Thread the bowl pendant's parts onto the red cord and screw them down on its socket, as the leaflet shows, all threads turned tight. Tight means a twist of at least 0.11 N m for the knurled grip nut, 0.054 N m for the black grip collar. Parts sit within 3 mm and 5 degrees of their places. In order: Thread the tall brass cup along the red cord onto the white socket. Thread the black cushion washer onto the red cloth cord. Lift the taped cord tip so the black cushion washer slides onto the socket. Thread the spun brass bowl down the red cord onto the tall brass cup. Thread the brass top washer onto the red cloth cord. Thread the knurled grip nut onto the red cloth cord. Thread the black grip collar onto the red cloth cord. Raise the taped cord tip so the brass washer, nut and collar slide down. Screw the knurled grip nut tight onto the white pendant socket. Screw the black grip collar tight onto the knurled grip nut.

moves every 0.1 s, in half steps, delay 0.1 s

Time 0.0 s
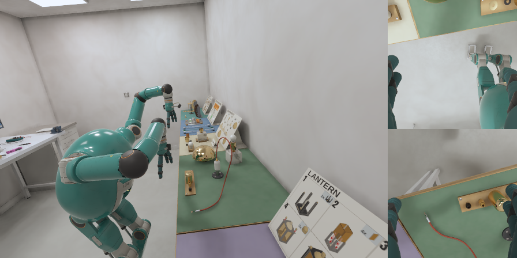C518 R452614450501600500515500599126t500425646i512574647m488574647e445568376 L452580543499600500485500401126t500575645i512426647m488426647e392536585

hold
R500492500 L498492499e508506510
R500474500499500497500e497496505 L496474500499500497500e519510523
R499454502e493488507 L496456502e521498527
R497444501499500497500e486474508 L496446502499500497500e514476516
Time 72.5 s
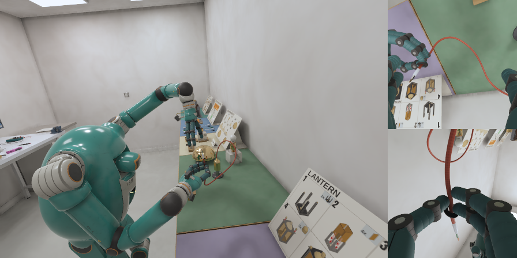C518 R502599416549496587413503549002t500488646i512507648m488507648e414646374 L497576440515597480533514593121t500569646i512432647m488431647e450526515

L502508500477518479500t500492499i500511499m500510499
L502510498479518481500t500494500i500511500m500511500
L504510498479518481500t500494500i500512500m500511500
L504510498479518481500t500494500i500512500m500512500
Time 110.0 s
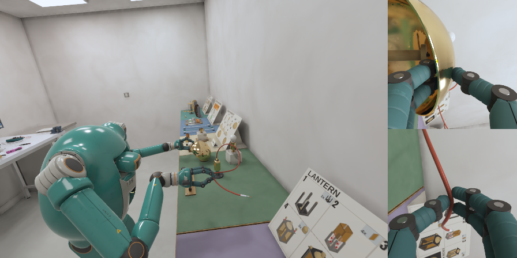C518 R510612419599509515508400505001t500489647i512507648m488507648e446620337 L486625557595481476482402504000t500507643i512490645m488489645e363632537

L537466490t500495498m500506498
L539470490t500494498
L541472490t500493497
L543474491
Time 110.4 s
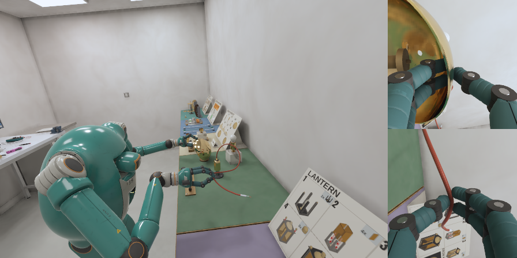C518 R510612419599509515508400505001t500489647i512507648m488507648e446620337 L494619554595481476482402504000t500508644i512491646m488490645e368630541

L543480489
L539478486
L535474484
L527458478502504502500
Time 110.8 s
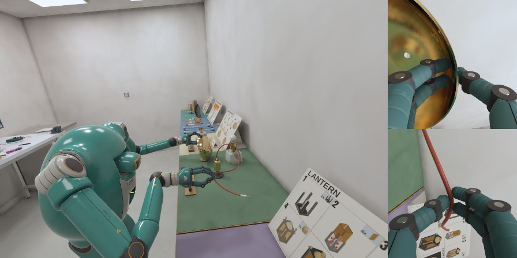C518 R510612419599509515508400505001t500489647i512507648m488507648e446620337 L503614552595482475482402505001t500508644i512490646m488490645e375628544

L518442471502510506500
L506426466504516508500e500420564
L498416460505518510500
L497412456503518512500
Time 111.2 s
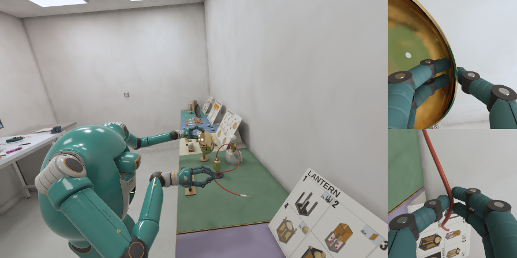C518 R510612419599509515508400505001t500489647i512507648m488507648e446620337 L506601545594487467488401503001t500508644i512490646m488490645e378617553

L497410454503518512500
L499412450505520510500
L499416448505520510500
L499418446504518508500t500491495m500504499
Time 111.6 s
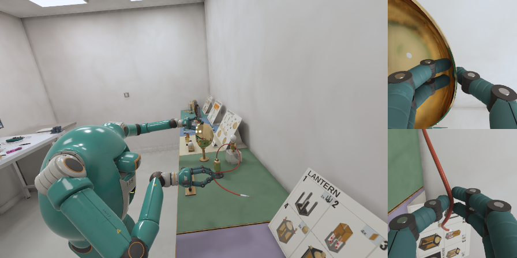C518 R510612419599509515508400505001t500489647i512507648m488507648e446620337 L506582534588497453497400501001t500508644i512490646m488490645e379593565

L499420442502518504500
L498424438502518502500
L500428434502518502500
L502434430502518502500
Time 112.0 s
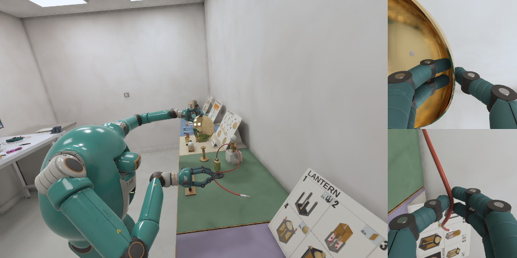C518 R510612419599509515508400505001t500489647i512507648m488507648e446620337 L505565521581502442502400499001t500508644i512490646m488489646e384575568

L502438426502520502500
L505444424502518502500
L510454424502518500500
L514464425500514500500
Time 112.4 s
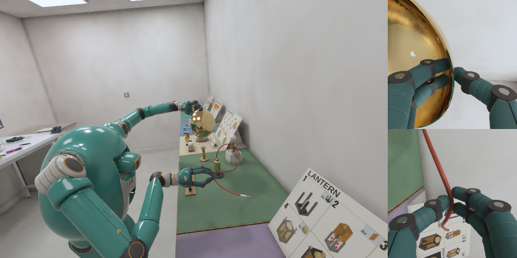C518 R510612419599509515508400505001t500489647i512507648m488507648e446620337 L506553504572505431504400497001t500508644i512490646m488489646e392564567

L519472421500508500500
L521478417
L523486413
L525492413
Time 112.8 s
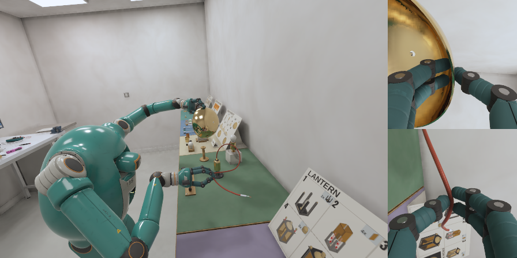C518 R510612419599509515508400505001t500489647i512507648m488507648e446620337 L510548486568506427504400496001t500508644i512490646m488489646e404558565

L527496417500500500500
L527500421500502500500
L524502425
L522502431
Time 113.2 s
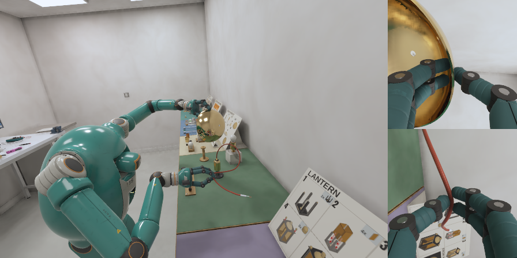C518 R510612419599509515508400505001t500489647i512507648m488507648e446620337 L516549468568506427505400496001t500508644i512490646m488489646e417551559

L520500435
L524502429500502500500
L531504416e562448436
L536506406e567450424
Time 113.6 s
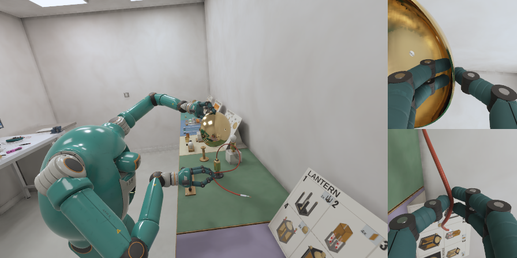C518 R510612419599509515508400505001t500489647i512507648m488507648e446620337 L521549452567506426505400496001t500508644i512490646m488489646e427537550

L536504404
L534504404502500500500
L534506402
L534506404500502500500
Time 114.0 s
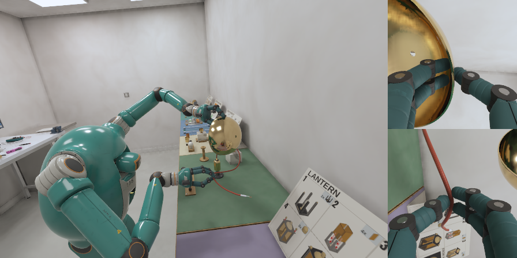C518 R510612419599509515508400505001t500489647i512507648m488507648e446620337 L529551431566507426505400494001t500508644i512490646m488489646e441528532

L534504404
L534506402
L534504402500500500500
L532506404e532504402
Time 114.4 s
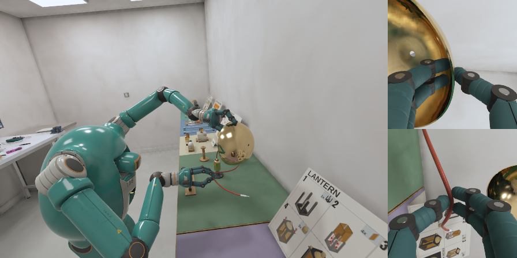C518 R510612419599509515508400505001t500489647i512507648m488507648e446620337 L536553409566508425505400494001t500508644i512490646m488489646e452526512

L532508408500500500500e528512405
L529514416500502500500e525524415
L526526427e522534425
L522530435500500500500e518538433
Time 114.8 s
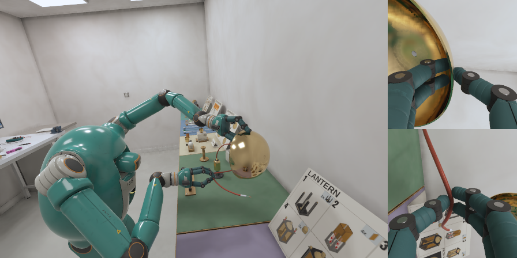C518 R510612419599509515509400505001t500489647i512507648m488507648e446620337 L543556390565509424506400494001t500507644i512490646m488489646e459530492

L519538443
L515550453
L512552463
L508558468
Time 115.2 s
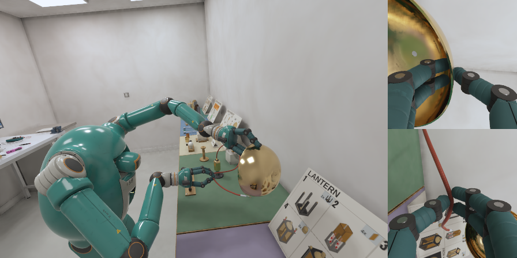C518 R510612419599509515508400505001t500489647i512507648m488507648e446620337 L547565378565509424506400493001t500507644i512490646m488489646e462539479

L506562474
L505566476
L505564476
L503550482
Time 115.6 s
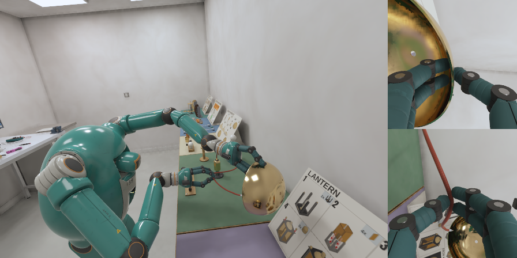C518 R510612419599509515508400505001t500489647i512507648m488507648e446620337 L548579372565509424506400494001t500507644i512490646m488489646e464552473

L502524492
hold
hold
L498498500
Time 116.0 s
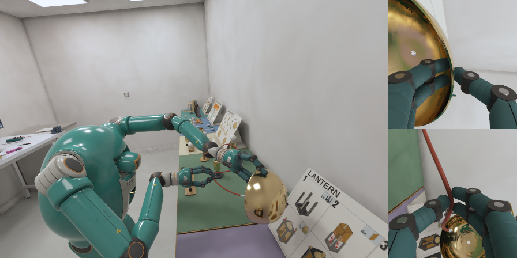C518 R510612419599509515508400505001t500489647i512507648m488507648e446619337 L549584370565508424506400494001t500507644i512490646m488489646e465559470

hold
hold
hold
hold
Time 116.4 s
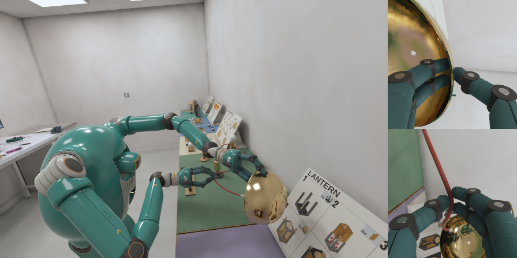C518 R510612419599509515508400505001t500489647i512507648m488507648e446620337 L548584370565509424506400494001t500507644i512490646m488489646e464558470

L500496500
hold
hold
hold
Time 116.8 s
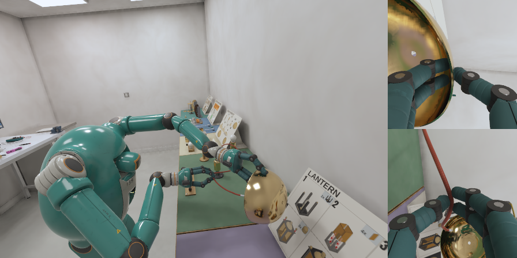C518 R510612419599509515508400505001t500489647i512507648m488507648e446620337 L548583370565509424506400494001t500507644i512490646m488489646e464558470

L487508511504500502500
L475518521508500506500
L470520526508502506500
L470522526508502506500
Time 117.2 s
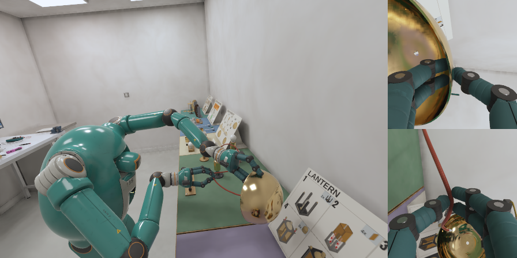C518 R510612419599509515508400505001t500489647i512507648m488507648e446620337 L545586373564513425509401490000t500507643i512490646m488489646e464554472

L473520524508500506500
L473518524508500506500
L471520524510502507500
L471522524510502509500
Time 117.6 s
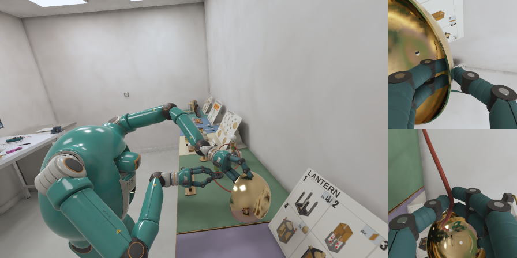C518 R510612419599509515508400505001t500489647i512507648m488507648e446620337 L539591379563521425513402484000t500507643i512490646m488489646e464546477

L472520526508500508500
L475518523508500506500e494470508
L483512513e494480502
L494504504
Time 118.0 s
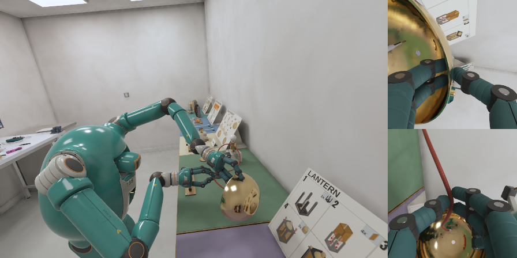C518 R510612419598509515509400505001t500489647i512507648m488507648e446620337 L533596384561529427518404478000t500507643i512490646m488489646e462540480

hold
R500502500500500500500
hold
hold
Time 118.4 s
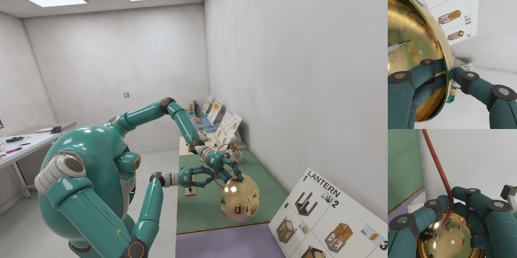C518 R510612419599509515508400505001t500489647i512507648m488507648e446620337 L533596384561529427519404478000t500507643i512490646m488489646e462539480

hold
L498498498
hold
hold
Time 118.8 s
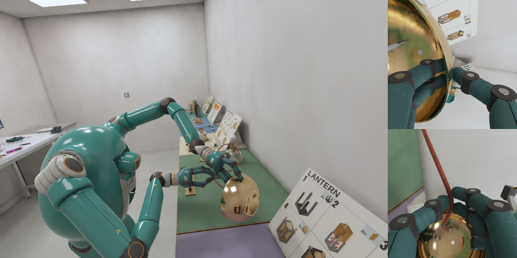C518 R510612419599509515508400505001t500489647i512507648m488507648e446620337 L533596384561529427518404478000t500507643i512490646m488489646e462539480

hold
L507496510502502500500
L515494521502504502500
L516496527500504502500
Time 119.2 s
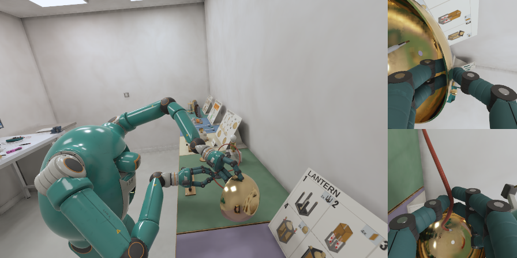C518 R510612418599509515508400505001t500489647i512507648m488507648e446620337 L534596385560530426518405477000t500507643i512490646m488489646e462539481

L516496527500504500500
L517494523502504500500
L515492521
L509496515500502500500
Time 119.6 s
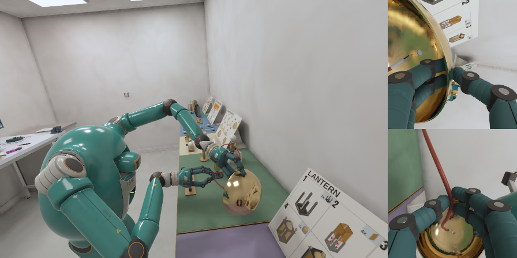C518 R510612419599509515508400505001t500489647i512507648m488507648e446620337 L537595390558531425519405475000t500507643i512490646m488489646e463543488

hold
hold
hold
L492500500
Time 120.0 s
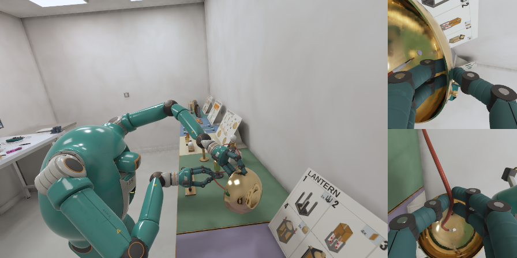C518 R510612419599509515508400505001t500489647i512507648m488507648e446620337 L538595392558531424519405475000t500507643i512490646m488489646e464544490

L486500503
L486500507
L485500509
L487502509
